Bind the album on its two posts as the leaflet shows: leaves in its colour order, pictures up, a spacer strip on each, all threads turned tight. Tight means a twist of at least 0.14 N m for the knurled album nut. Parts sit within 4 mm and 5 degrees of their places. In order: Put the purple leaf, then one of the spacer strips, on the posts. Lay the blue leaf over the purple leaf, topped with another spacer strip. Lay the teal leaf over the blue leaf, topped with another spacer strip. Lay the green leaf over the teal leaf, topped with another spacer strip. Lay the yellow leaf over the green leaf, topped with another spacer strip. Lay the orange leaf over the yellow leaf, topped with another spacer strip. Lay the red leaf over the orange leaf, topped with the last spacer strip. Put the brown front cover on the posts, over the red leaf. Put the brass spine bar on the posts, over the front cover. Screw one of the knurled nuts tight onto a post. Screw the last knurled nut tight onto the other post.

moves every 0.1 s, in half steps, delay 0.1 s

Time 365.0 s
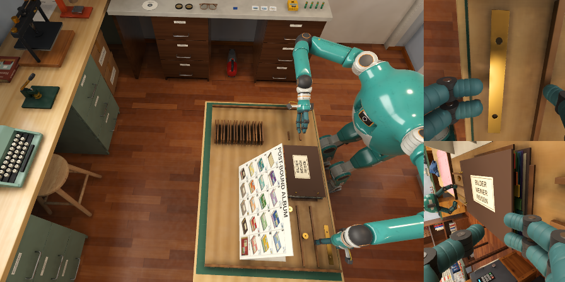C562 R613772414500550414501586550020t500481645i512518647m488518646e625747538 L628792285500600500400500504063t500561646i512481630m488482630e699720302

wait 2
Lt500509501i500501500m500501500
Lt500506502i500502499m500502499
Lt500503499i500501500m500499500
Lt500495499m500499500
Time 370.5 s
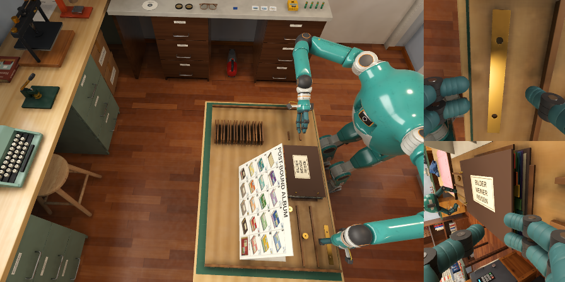C562 R613772414500550414501586550020t500481645i512518647m488518646e625747538 L628792285500600499400500504048t500537637i512471631m488472631e699720302

Li500508499m500506499
Lt500495498m500505500
Lt500496500i500505500m500505500
Lt500495500
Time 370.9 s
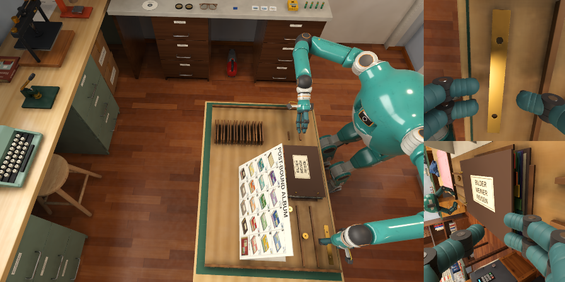C562 R613772414500550414501586550020t500481645i512518647m488518646e625747538 L628792285500600499400500504032t500528629i512479630m488479631e699720302

Lt500494500
Lt500496500i500500499m500500499
Lt500496499i500501499m500501499
Lt500496500i500501500m500501500
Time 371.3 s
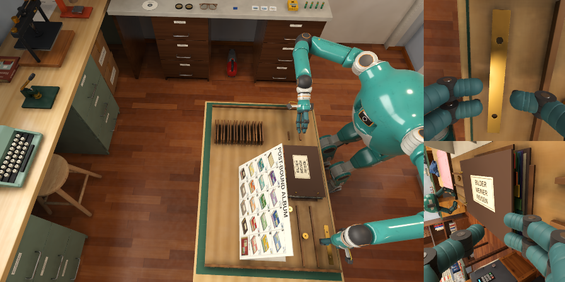C562 R613772414500550414501586550020t500481645i512518647m488518646e625747538 L628792285500600499400500504024t500523629i512481630m488481630e699720302

Lt500499499
Lt500499501m500500501
Lt500499500m500501500
Lm500500501
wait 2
L500516500501500501500
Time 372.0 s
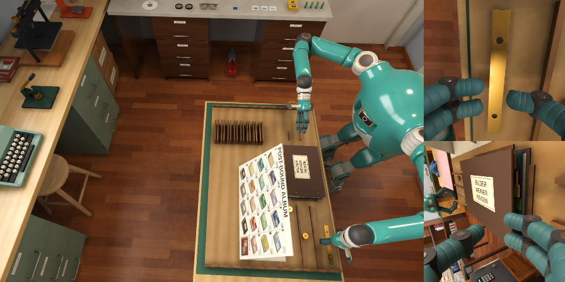C562 R613772414500550414501586550020t500481645i512518647m488518646e625747538 L628792285500600499400500504021t500520629i512482630m488482631e699720302

L500532500m500500499
L500532500
L500524500
L500520500
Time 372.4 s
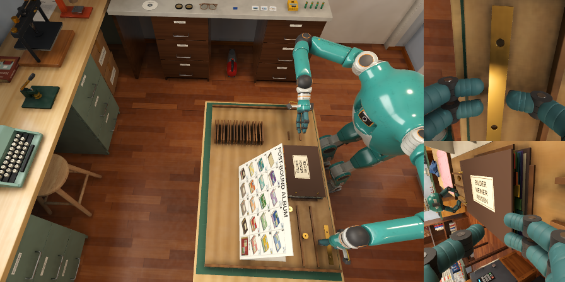C562 R613772414500550414501586550020t500481645i512518647m488518646e625747538 L628798285500600500400500504020t500520629i512482630m488482630e698722302

L500518500
L500512500
hold
Li500499501
Lt500496501i500503501m500503501
Lt500495501i500504501m500504501
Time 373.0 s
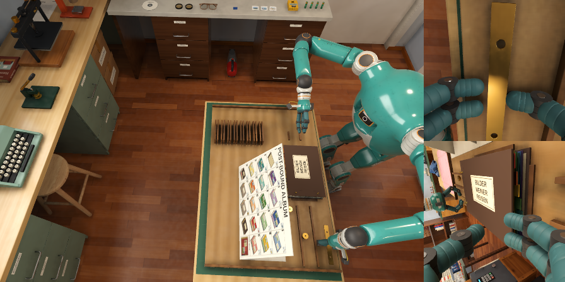C562 R613772414500550413501587550020t500481645i512518647m488518646e625747538 L628799285500600500400500504019t500519629i512483630m488483630e698723302

hold
Lt500502500i500504500m500505500
L501508499t500501500i500501500m500501500
Lt500498498i500502499m500502499
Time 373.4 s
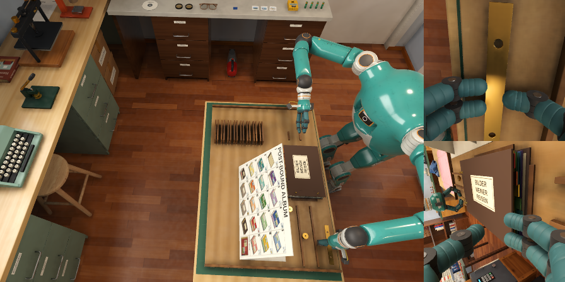C562 R613772414500550413501587550020t500481645i512518647m488518646e625747538 L628799285500600500400500504014t500517629i512486630m488486630e698723302

Li500501500
Lt500496499
Lt500497499
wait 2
L500498497
L500490497
L501484499
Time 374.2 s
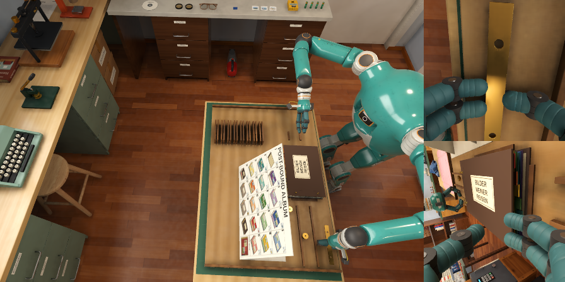C562 R613772414500550413501586550020t500481645i512518647m488518646e625747538 L628799285500600500400500504013t500516629i512486630m488486630e698722302

L500476500i500503499m500503500
L500468500t500497499m500503499
L500466500t500496499i500504498m500504499
L500476500t500495498i500505498m500504498
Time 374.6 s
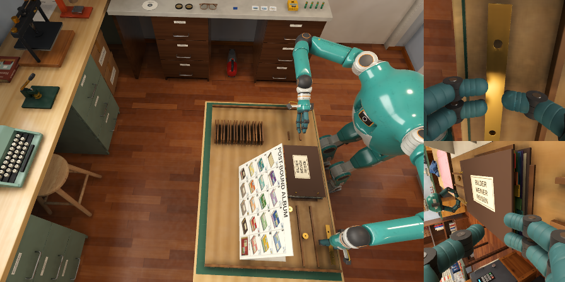C562 R613772414500550413501587550020t500481645i512518647m488518646e625747538 L628794285500600500400500504012t500516629i512486631m488486631e699721302

Lm500505498
Lt500494497
Lt500493496i500506497m500506497
hold
L499490501
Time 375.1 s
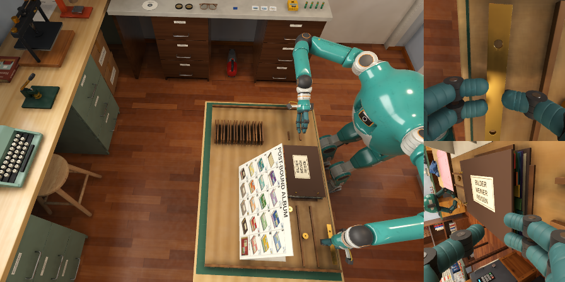C562 R613772414500550414501586550020t500481645i512518647m488518646e625747538 L628792285500600500400500504012t500516630i512487631m488487631e699721302

L497482503
L496474507500494500500
L496472513500488500500
L494476521500482500500
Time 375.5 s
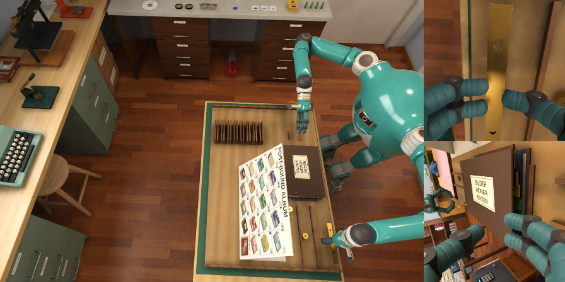C562 R613772414500550414501586550020t500481645i512518647m488518646e625747538 L627787287500600500400500500012t500516630i512487631m488487631e700720302

L491484530499476499500
L487488543501468499500e489486506
L484490553501460499500
L480490563500452500500
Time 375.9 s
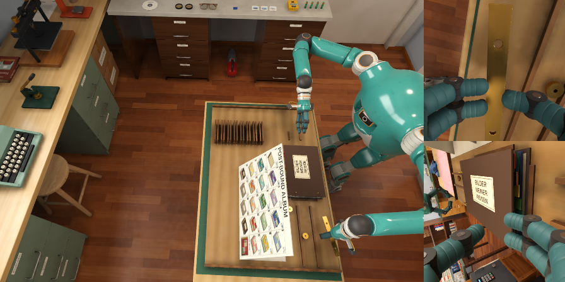C562 R613772414500550414501586550020t500481645i512518647m488518646e625747538 L624784295500600500403500477012t500516630i512487631m488487631e698718303

L478490570500446500500
L477488577500442500500
L476488579501438499500
L475488580501436499500
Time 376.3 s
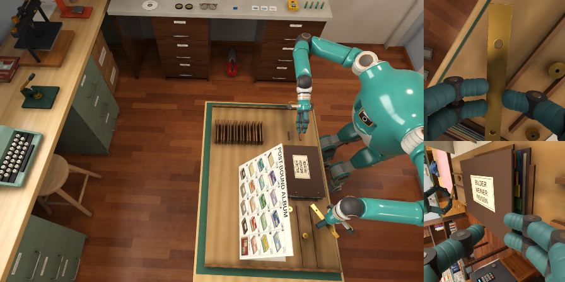C562 R613772414500550414501586550020t500481645i512518647m488518646e625747538 L620782311500600500421500439012t500516630i512487631m488487631e693716305

L475488580501438499500
L476490579500438500500
L477490577500440500500e464482521
L478488570500444500500
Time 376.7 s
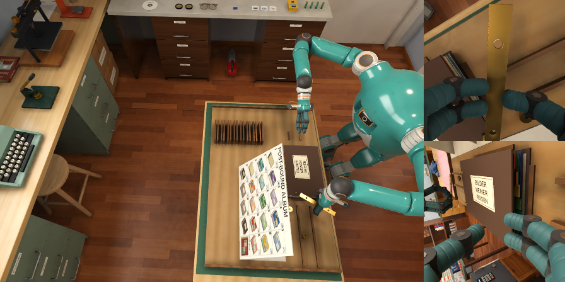C562 R613772414500550414501586550020t500481645i512518647m488518646e625747538 L614779328500600500456500410012t500516630i512487631m488487631e685713309

L482490563501450499500
L484494553501458499500
L486494544500464500500
L490498532501474501500
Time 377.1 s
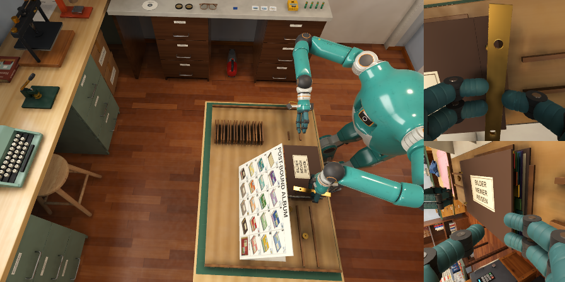C562 R613772414500550414501586550020t500481645i512518647m488518646e625747538 L611778340501600500487500401012t500516630i512487631m488487631e679711313

L492504523501482501500
L495516514500488500500
L499522507500494500500
L500524503
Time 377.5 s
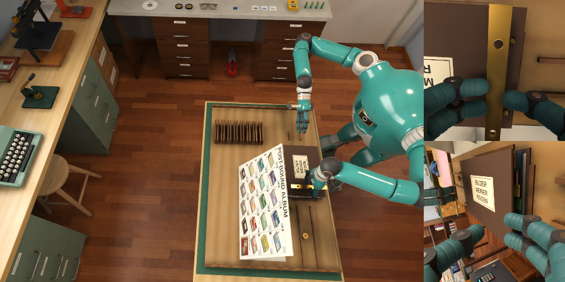C562 R613772414500550414501586550020t500481645i512518647m488518646e625747538 L609781344500600500497500400012t500516630i512487631m488487631e677712314

L500520500
L500512500
hold
hold
